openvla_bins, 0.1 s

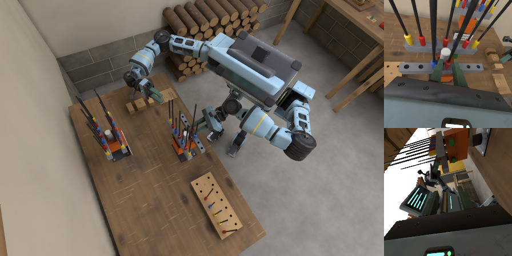R -170 -160 1134, 82 53 -22, -6 46 88, 44. L 12 4 1011, -82 46 35, -29 -85 43, 23. Base. Camera 1876, 7 -46 -88

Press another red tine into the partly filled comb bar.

128 128 128 128 128 128 102 140 135 124 128 127 127 54 128 128 128
